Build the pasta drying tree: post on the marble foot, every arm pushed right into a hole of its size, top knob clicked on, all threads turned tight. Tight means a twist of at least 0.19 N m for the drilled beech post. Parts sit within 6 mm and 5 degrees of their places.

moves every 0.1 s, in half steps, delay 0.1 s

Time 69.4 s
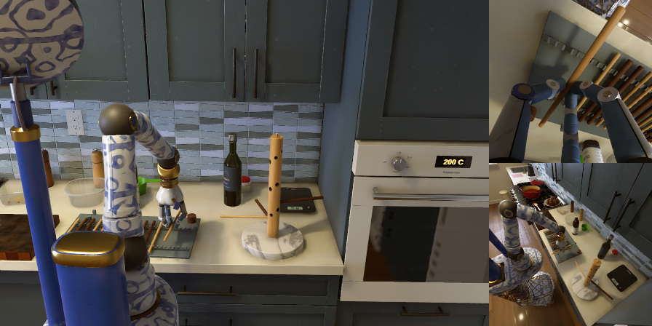C522 R444698596500600501401500515006t500485647i505505646m491505645e421587534

R610480423498520499500
R614480429498522499500i496494497
R617480435498522499500
R621480443498520499500
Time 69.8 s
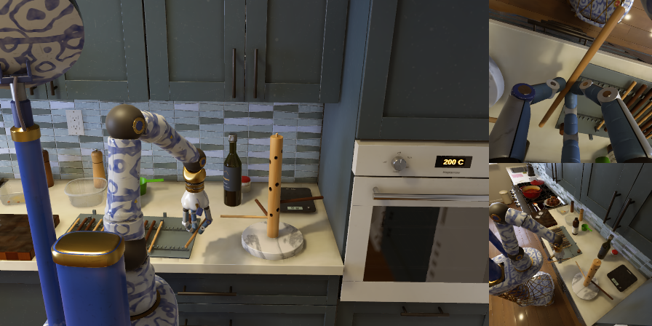C522 R468694581499600501405499530006t500484647i505505646m492505645e427585526

R624480449498518499500i495495497m504497498
R626482457497518497500
R626482465497514497500e524520569
R620484476499510497500e535526576
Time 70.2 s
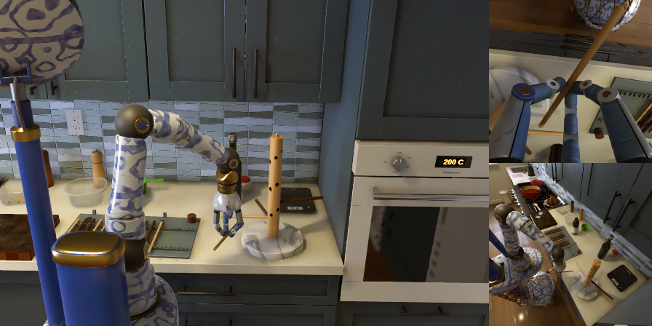C522 R497689571499600500409499542006t500484647i505505646m492505645e432588536

R597494498
R571506518
R538508519
R516504509
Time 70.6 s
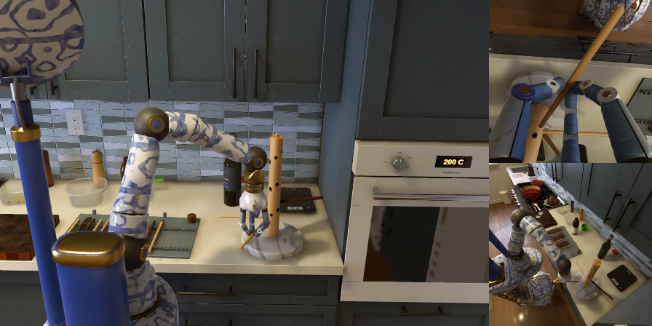C522 R510690573499600500410499543006t500484647i505505646m492505645e439593548

hold
hold
R499500502
hold
R500500504
